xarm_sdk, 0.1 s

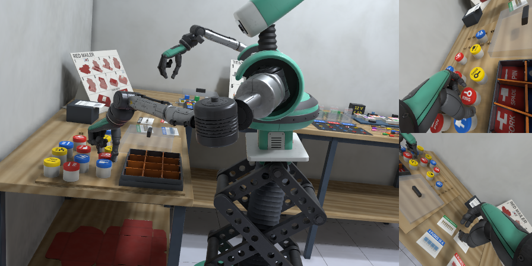R 417 -341 1044, 1 0 -100, 91 41 1, 16, tips 15 31 124, 24 62 125, 6 62 125, -10 40 66, -22 39 59. L 507 194 860, 0 -1 -100, -80 60 -1, 36, tips 15 -12 125, 15 -82 125, 6 -44 75, -10 -40 66, -22 -39 60. Camera 169 1317 1298, 5 -96 -28, -99 -9 13
right.set_servo_cartesian([416.8, -340.8, 1044.2, 179.4, 0.3, 114.4])
right.set_gripper_position(143)
right.move_thumb(14.6, 31.2, 124.2)
right.move_index(23.7, 62.3, 125.4)
right.move_middle(6.4, 62.3, 125.2)
right.move_ring(-10.0, 40.1, 66.1)
right.move_little(-21.6, 38.8, 59.5)
left.set_servo_cartesian([506.6, 194.2, 859.5, -179.7, -0.2, -127.2])
left.set_gripper_position(318)
left.move_thumb(15.3, -11.6, 124.6)
left.move_index(15.3, -81.6, 125.3)
left.move_middle(6.3, -43.5, 74.7)
left.move_ring(-10.0, -40.0, 66.4)
left.move_little(-21.7, -39.1, 60.0)

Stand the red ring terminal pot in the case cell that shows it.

right.set_servo_cartesian([416.7, -340.8, 1044.2, 179.3, 0.3, 114.4])
right.move_thumb(14.7, 31.8, 124.3)
right.move_index(23.7, 61.7, 125.4)
right.move_middle(6.4, 61.5, 125.2)
right.move_ring(-10.1, 40.2, 66.3)
right.move_little(-21.4, 38.8, 59.5)
left.set_servo_cartesian([506.8, 194.2, 858.2, -179.6, -0.1, -127.2])
left.set_gripper_position(307)
left.move_thumb(15.3, -14.1, 124.6)
left.move_index(15.3, -79.2, 125.3)
left.move_middle(7.1, -43.5, 74.2)
left.move_ring(-10.8, -40.1, 65.9)
left.move_little(-21.4, -38.4, 59.6)
